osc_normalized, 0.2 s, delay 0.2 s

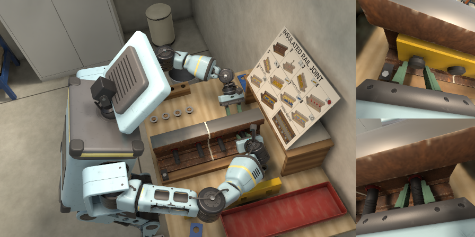R 621 -21 94, 0 81 -58, 100 0 0, 29. L 623 79 102, -3 -71 -71, -100 -2 6, 41. Base. Camera 292 -763 1316, 5 61 -79, 97 -23 -12

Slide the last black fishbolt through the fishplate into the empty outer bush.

[0.000, 0.000, 0.000, 0.000, 0.000, 0.000, 0.47, 0.001, -0.013, 0.000, 0.005, -0.060, -0.011, 0.51, 0.000, -0.001, -0.001]
